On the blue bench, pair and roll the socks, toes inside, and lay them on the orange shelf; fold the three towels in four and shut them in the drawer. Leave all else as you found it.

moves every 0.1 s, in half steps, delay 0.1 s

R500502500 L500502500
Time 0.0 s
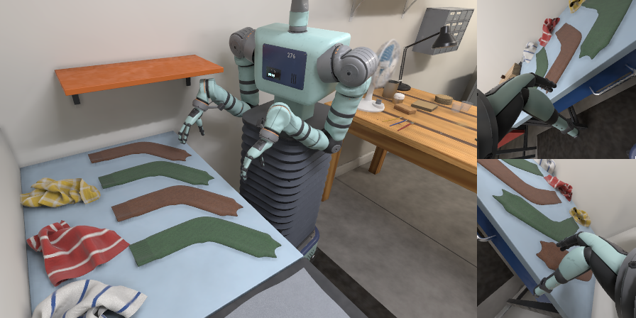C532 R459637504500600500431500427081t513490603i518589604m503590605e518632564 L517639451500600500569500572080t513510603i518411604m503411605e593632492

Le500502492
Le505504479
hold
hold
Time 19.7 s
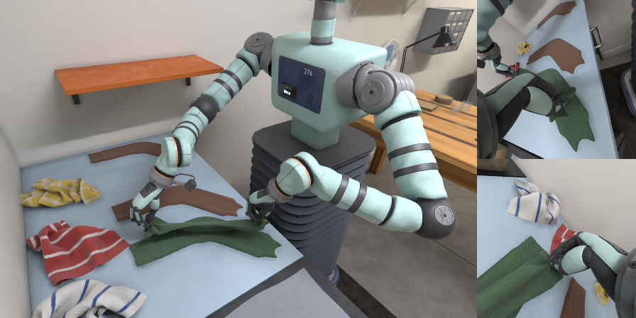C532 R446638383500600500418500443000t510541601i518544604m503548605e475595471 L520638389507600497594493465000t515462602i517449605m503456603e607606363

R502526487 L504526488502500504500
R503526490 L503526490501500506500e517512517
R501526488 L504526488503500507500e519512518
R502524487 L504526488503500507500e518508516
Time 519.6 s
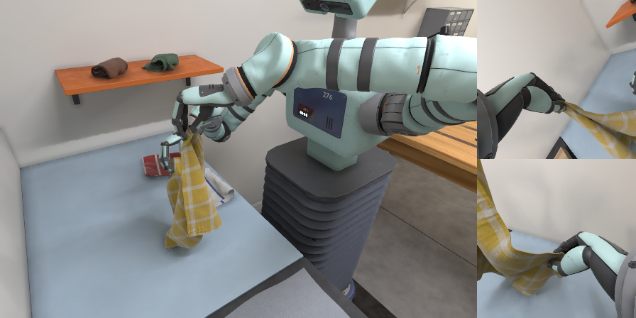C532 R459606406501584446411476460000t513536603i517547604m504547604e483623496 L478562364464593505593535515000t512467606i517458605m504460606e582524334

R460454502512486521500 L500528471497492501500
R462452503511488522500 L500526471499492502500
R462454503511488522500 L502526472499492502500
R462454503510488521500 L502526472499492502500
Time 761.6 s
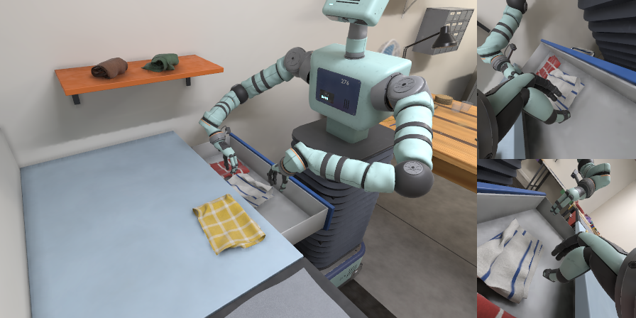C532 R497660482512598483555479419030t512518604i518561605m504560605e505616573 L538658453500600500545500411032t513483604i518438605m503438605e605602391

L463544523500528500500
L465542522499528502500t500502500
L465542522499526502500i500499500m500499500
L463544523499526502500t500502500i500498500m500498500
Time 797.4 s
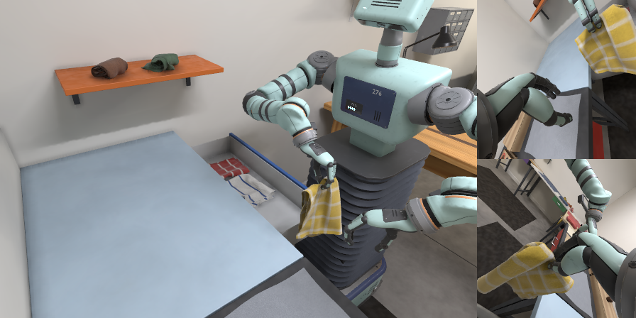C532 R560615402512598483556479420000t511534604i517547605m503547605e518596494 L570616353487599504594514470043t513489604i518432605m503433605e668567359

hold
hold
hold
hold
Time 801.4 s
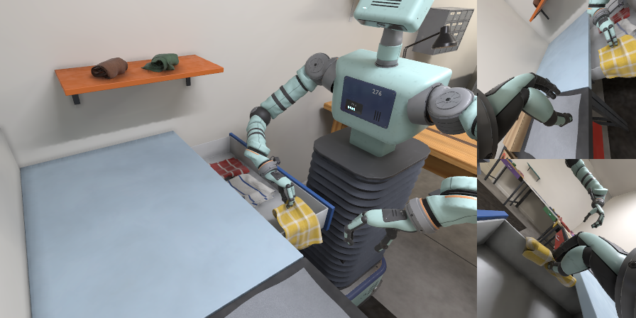C532 R546655428525589463550455426000t511534604i517547605m503547605e527626532 L570616353487599504594514470043t513489604i518432605m503433605e667567358

hold
hold
hold
hold
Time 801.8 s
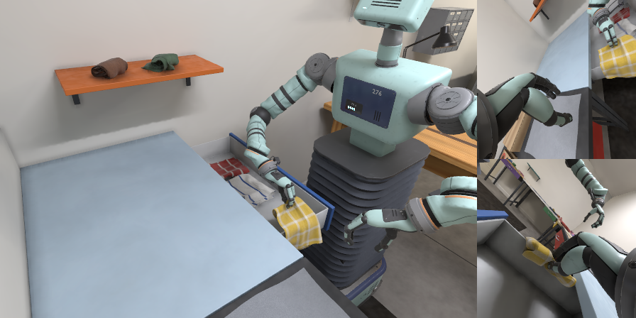C532 R546655428525589463550455426000t511534604i517547605m503547605e527626532 L570616353487599504594514470043t513489604i518432605m503433605e667567358

hold
hold
R491508516498500499500
R483516527
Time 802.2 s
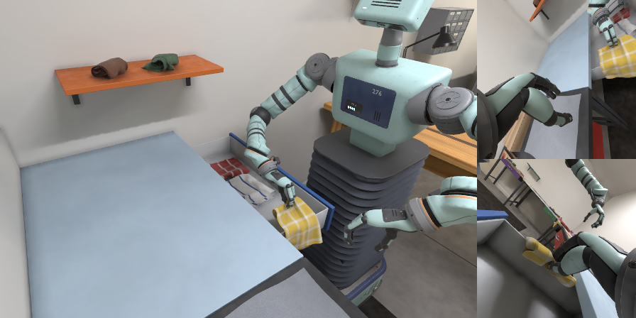C532 R545655429526589462550454426000t511534604i517547605m503547605e528626533 L570616353487599504594514470043t513489604i518432605m503433605e667567358

R480518532
R480518532
R480518532498500499500
R480520532
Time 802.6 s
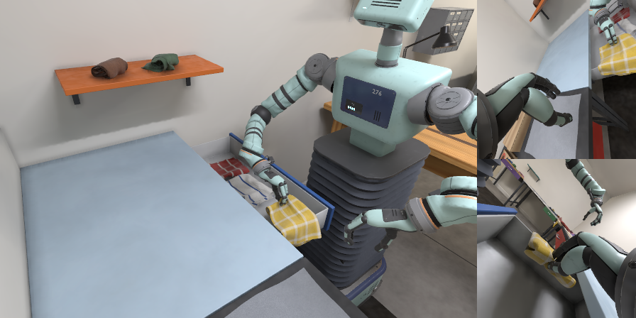C532 R540659436526589462550454427000t511534604i517547605m503547605e529627539 L570616353487599504594514470043t513489604i518432605m503433605e667567358

R481520531
R481518531
R482518529
R482518526
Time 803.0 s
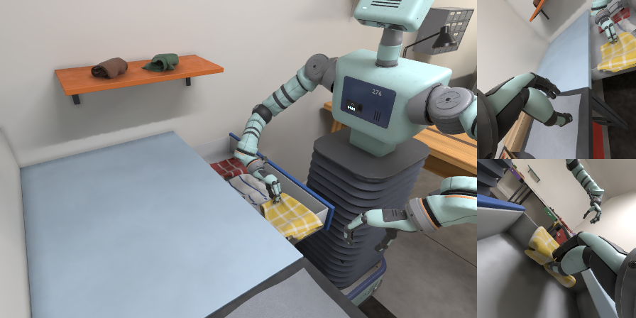C532 R536663442526588461550453427000t511534604i517547605m503547605e530627544 L570616353487599504594514470043t513489604i518432605m503433605e667567358

R483518527
R483518527
R482518526502500501500
R485518526
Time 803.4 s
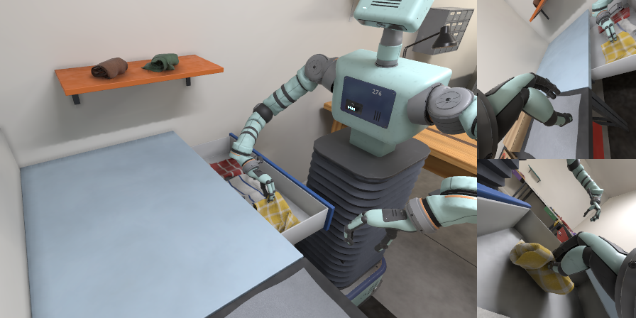C532 R532667448526589462550454427000t511534604i517547605m503547605e532627547 L570616353487599504594514470043t513489604i518432605m503433605e667567358

R485518526
R485518526502498501500
R487516523
R490516518502500501500
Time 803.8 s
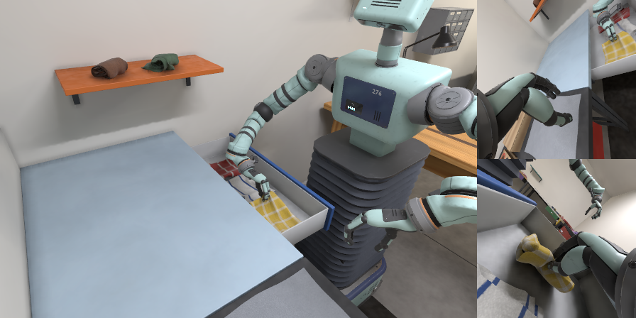C532 R528670453526589463551455427000t511534604i517547605m503547605e532627549 L570616353487599504594514470043t513489604i518432605m503433605e667567358

R490516515
R490516518
R490516518502500501500
R490516515
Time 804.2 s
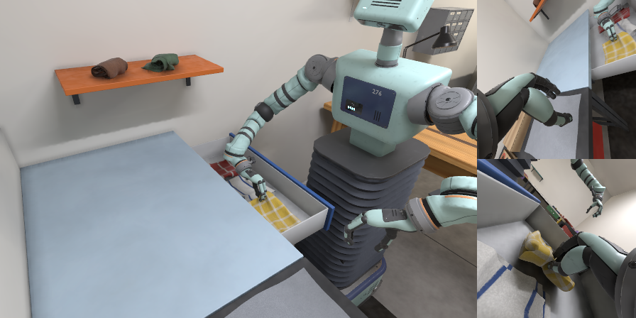C532 R526674457525590463551456426000t511534604i517547605m503547605e533627550 L570616353487599504594514470043t513489604i518432605m503433605e667567358

hold
hold
hold
hold
R501508503503500502500
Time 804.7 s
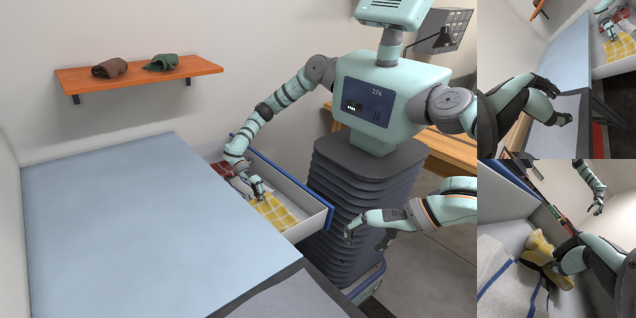C532 R525675458525590464551456426000t511534604i517547605m503547605e533628550 L570616353487599504594514470043t513489604i518432605m503433605e667567358

R501514503505500506500
R501516503507500507500
R501516503507500505500
R499510502
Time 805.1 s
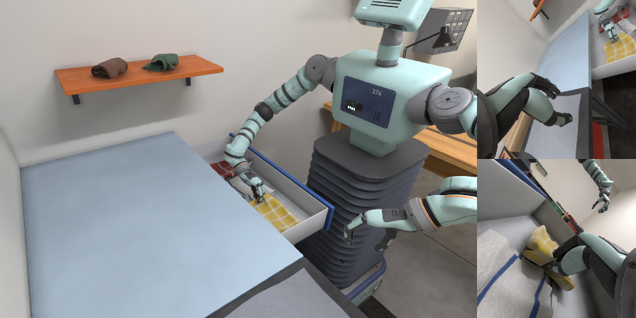C532 R525678458522592468553462424000t511534604i517547605m503547605e533627550 L570616353487599504594514470043t513489604i518432605m503433605e667567358

R500504500502500501500
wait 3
Rt502504499i500497499m500499499
Rt502499500i500501500m500501500
Rt501493501i500505500m500505500
Rt501492500i500505500m500505500
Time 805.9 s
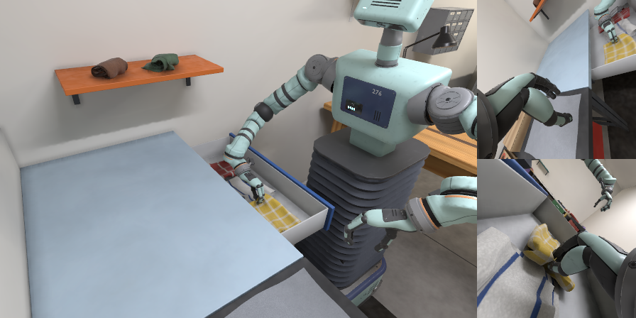C532 R525678458521593469553462424002t512533604i517548605m503548605e532627550 L570616353487599504594514470043t513489604i518432605m503433605e667567358

Rt501493500i500505500
Rt500497500i500502500
hold
Rt500497500i500503500m500503500
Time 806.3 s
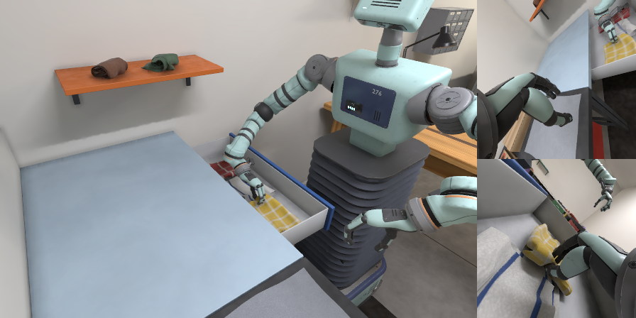C532 R525678458521593469553462424015t512526604i517553605m503553605e532627550 L570616353487599504594514470043t513489604i518432605m503433605e667567358

hold
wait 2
Rt500497500i500503500m500503500
Rm500503500
Rm500503500
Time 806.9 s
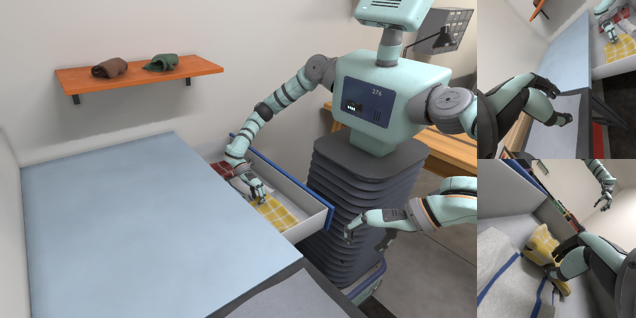C532 R525678458521593469553462424022t513522604i517557605m503556605e532627550 L570616353487599504594514470043t513489604i518432605m503433605e667567358

hold
R501500503t500498500i500502500m500501500
R498490506m500501500
R496480509m500501500
